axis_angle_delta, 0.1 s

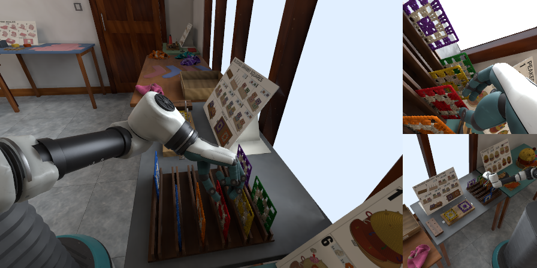R 267 -657 112, -32 -37 -87, 57 -81 13, 18, tips 15 30 124, 24 63 125, 7 63 125, -10 40 66, -21 39 60. Base. Camera -1 -700 445, 78 29 -56, 37 -93 3

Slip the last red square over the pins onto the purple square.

position: 0.0 0.1 -1.3; rotation: -0.92 -0.19 0.34 0.1; gripper: 1.1; thumb: 0.0 0.3 0.0; index: 0.0 -0.3 0.0; middle: 0.0 -0.4 0.0; ring: 0.0 0.0 0.0; little: 0.0 0.0 0.0
base: 0.0 0.0 0.0
